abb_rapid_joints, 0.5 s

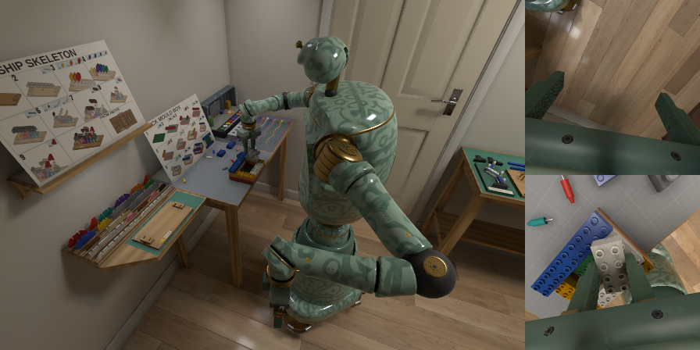R joints 54 58 -53 126 113 -124 -30, 398 -264 109, 1 0 -100, -74 -67 -1, 31. L joints -62 54 56 135 101 -102 45, 215 469 84, 0 0 -100, 0 100 0, 110. Torso joints 279. Base. Camera 227 824 792, 8 -79 -61, -100 -10 0
T_ROB_R: MoveAbsJ [54.4,57.8,-52.8,125.9,112.7,-124.3,-30.4], vmax, fine, tool0;
T_ROB_R: g_MoveTo 30.6;
T_ROB_L: MoveAbsJ [-61.9,54.1,56.0,134.8,100.8,-101.7,44.6], vmax, fine, tool0;
T_ROB_L: g_MoveTo 110.0;
Set_torso [278.8];
Set_base [0.0,0.0,0.0];

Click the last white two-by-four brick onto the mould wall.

T_ROB_R: MoveAbsJ [61.5,37.3,-61.7,118.7,113.5,-133.5,-43.9], vmax, fine, tool0;
T_ROB_R: g_MoveTo 0.0;
T_ROB_L: MoveAbsJ [-62.0,54.0,56.1,135.0,100.8,-101.8,44.7], vmax, fine, tool0;
Set_base [0.1,-0.1,0.0];
